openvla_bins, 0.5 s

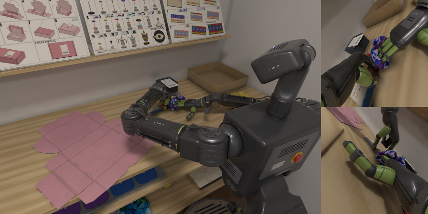R 151 49 1250, -29 68 67, -89 -46 7, 95, tips 120 35 37, 26 139 101, 4 150 106, -18 144 97, -24 37 55. L 37 2 1225, 1 77 64, -30 61 -73, 22, tips 15 -28 125, 23 -65 125, 6 -65 125, -10 -40 66, -21 -39 60. Base. Camera 1466, 2 -82 -57

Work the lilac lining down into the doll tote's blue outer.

128 128 128 128 128 128 253 128 128 128 128 128 128 128 128 128 128 128 128 128 128 128 128 130 130 122 127 130 52 128 126 128 128 130 128 128 130 128 128 128 128 128 128 128 128 128 128
